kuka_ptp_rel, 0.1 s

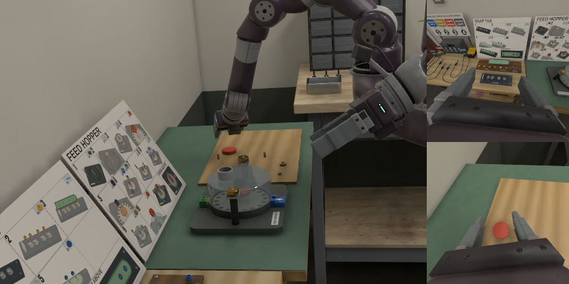R joints 28 45 49 70 -107 44 -20, 399 -539 82, 3 -77 -64, -100 -4 0, 61. L joints 52 -5 39 123 102 52 12, 400 348 339, 85 -15 -50, -29 -93 -23, 94. Torso joints 788. Base. Camera 699 1215 678, -13 -93 -33, -98 18 -10

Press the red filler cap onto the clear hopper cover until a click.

R: PTP_REL {A1 0.03, A2 0.10, A3 0.05, A4 -0.08, A5 -0.09, A6 0.01, A7 0.09}
